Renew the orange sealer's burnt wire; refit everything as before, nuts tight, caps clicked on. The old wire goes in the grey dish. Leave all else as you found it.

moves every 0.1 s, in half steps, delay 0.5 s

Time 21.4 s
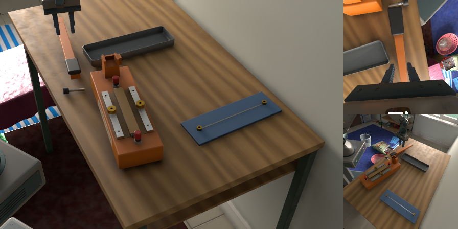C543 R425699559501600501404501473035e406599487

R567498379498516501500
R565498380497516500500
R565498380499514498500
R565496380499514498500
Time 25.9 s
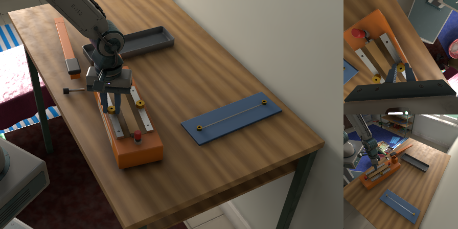C543 R468710476500600500400500507021e415584451

R497502503500384500500
R497502503500382500500
R497500503500382500500
R497500503500382500500
R497500503500382500500
R497500503499382498500
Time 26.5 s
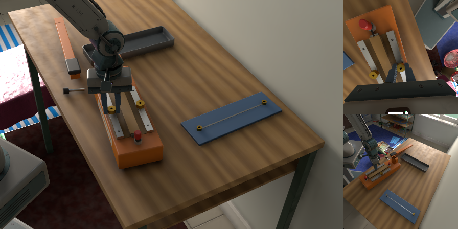C543 R468709476500600500409500458021e417584449

R497500503499384498500
R497500503500384500500
R496500501500382500500
R496500501500382500500e523504475
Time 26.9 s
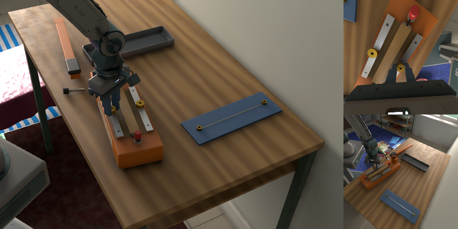C543 R468709477500600500459500409021e419584446

R496500501500382500500
R496500501499382498500
R496498501499382498500
R496498501499384498500
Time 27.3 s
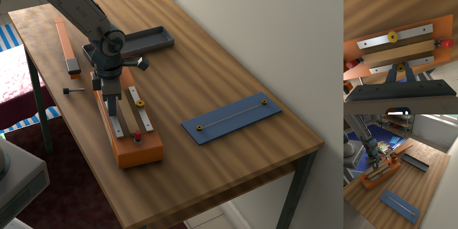C543 R468709477500600500539500408021e420584444

R497498503500384500500
R498498501500382500500
R498498501499382498500
R498498501500386497500e524508466
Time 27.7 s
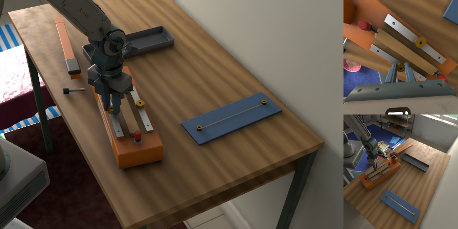C543 R468709477500600500594500466021e423584440

R498498501502404499500
R498498501502426499500
R498498501502458499500
hold
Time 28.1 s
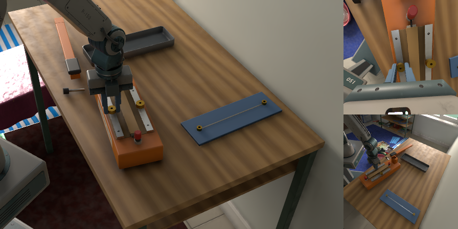C543 R468709477500600500589500546021e426585436

hold
hold
R498502501500500500500
hold
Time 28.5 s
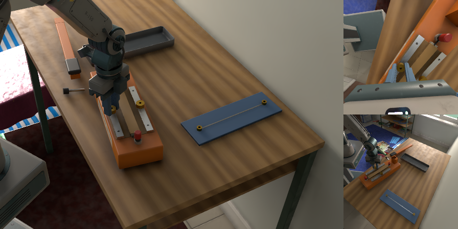C543 R468709477500600500546500589021e428586432

hold
hold
R498502501500500500510
hold
hold
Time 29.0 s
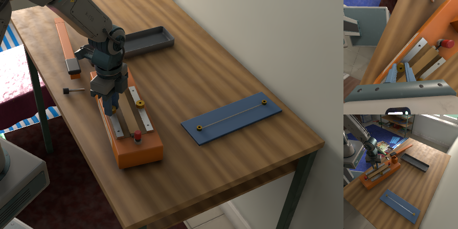C543 R468709477500600500543500590021e429586432

hold
R498502501500520500500
R498502501500564500500
R497502503500606500500
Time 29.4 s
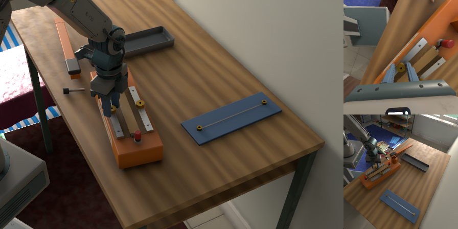C543 R468709476500600500543500590031e428586432

R498502504500624500500
R498502501500628500500
R498502501500628500500
R498502501500628500500
R498502504500628500500
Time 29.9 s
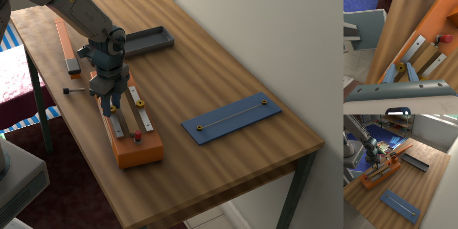C543 R468709476500600500566500575031e426585435

R500502503498628501500
R498502501498628501500
R498502501500626500500e504502510
R498502501500626500500
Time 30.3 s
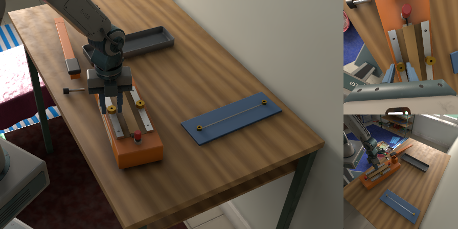C543 R468709476500600500600500495031e423584440

R498502501500628500500
R498502501500628500500
R497502503500628500500
R497502503500628500500
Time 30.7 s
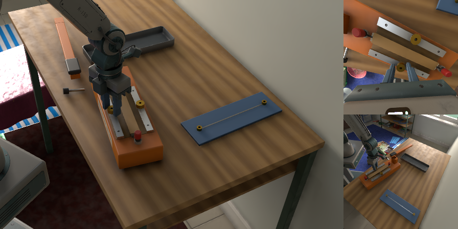C543 R468709477500600500550500413031e420584444

R498502501500628500500
R498502501500628500500
R498502501500628500500
R498502501500628500500e502504511
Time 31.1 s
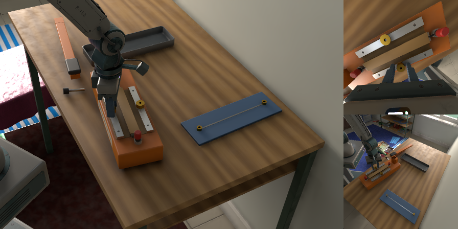C543 R468709477500600500474500403031e418584447

R498502501500618500500
R498502501500598500500
R497502503500570500469
R497502503499536498500
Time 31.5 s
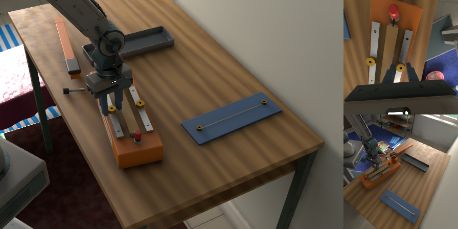C543 R468709477500600500404500471031e416584451

hold
hold
R498502501500482500500
R498502501500436500500
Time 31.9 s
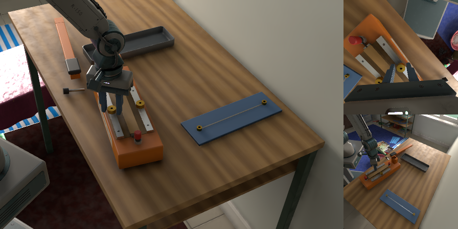C543 R468709477499600500406499534030e415584453

R498500501500394500500
R498500501500374500500
R498500501500372500500
R498500501500372500500
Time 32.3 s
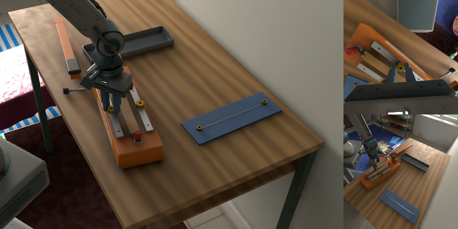C543 R468709477500600500410500543021e414584453

R498500501500372500500
R498500501500372500500
R498500501500372500500
R498500501500372500500e523502475
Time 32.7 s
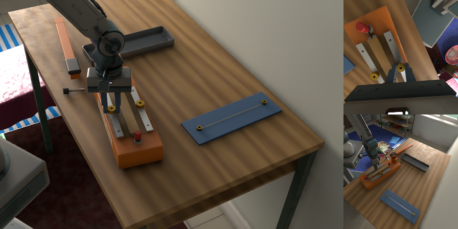C543 R468709477500600500404500473021e416584450

R498500501500374500500
R498500501502374499500
R498498501502372499500
R497498503500372500500
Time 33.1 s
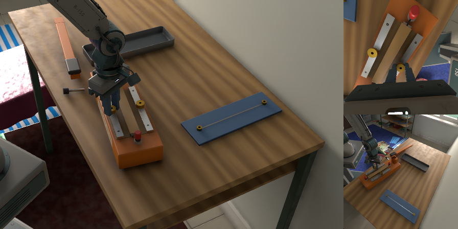C543 R468709477500600500472500404021e418584447

R497498503500372500500
R497498503500372500500
R498498501500372500500
R498498501502372499500
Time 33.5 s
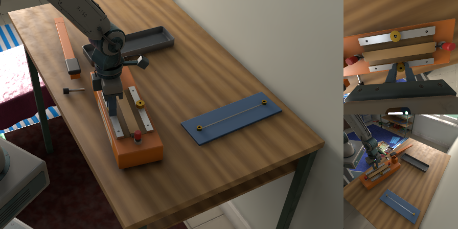C543 R468709477500600500557500418021e421584443

R498498501502372499500e525506468
R497498503500372497500
R497498503500382497500
R497496503502402499500
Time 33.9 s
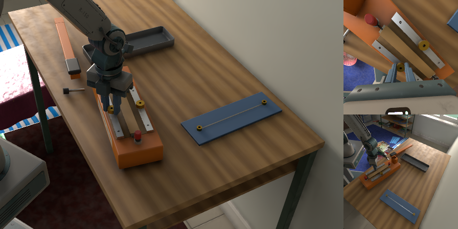C543 R468709477500600500598500481021e423584440

R497496503500430500500
R497496503500462500500
hold
hold
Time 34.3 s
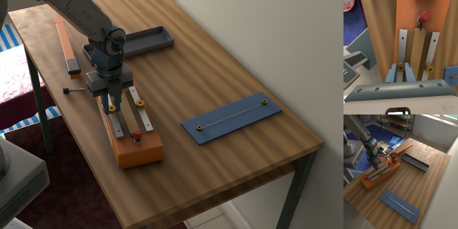C543 R468709476500600500570500572021e426585435

R498502501
hold
hold
hold
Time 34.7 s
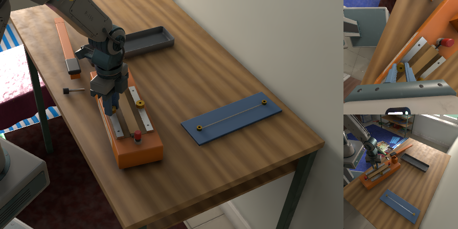C543 R468709476500600500543500590021e428586433

R498502501500500500510
hold
hold
R497502503500532500500
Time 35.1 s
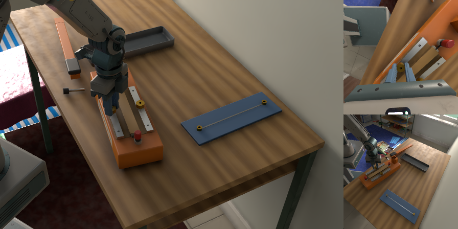C543 R468709476500600500543500590021e428586433

R497502503500580500500
R497502503500616500500
R497502503500626500500
R498502501500628500500
